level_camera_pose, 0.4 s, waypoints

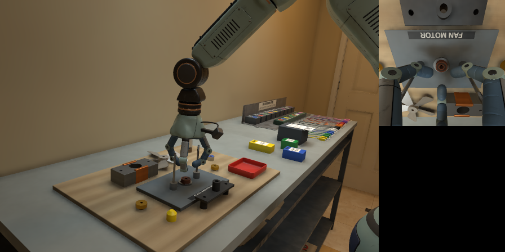R 10 285 697, 1 100 0, -93 1 -37, 33, tips 0 -25 132, 21 12 133, -21 12 133. Base. Camera 353, 2 24 97, 100 -7 0
R502571424501600500407501463033t500500500i500500500m500500500 B500500500

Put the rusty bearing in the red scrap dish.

R503580424500600500407500463034
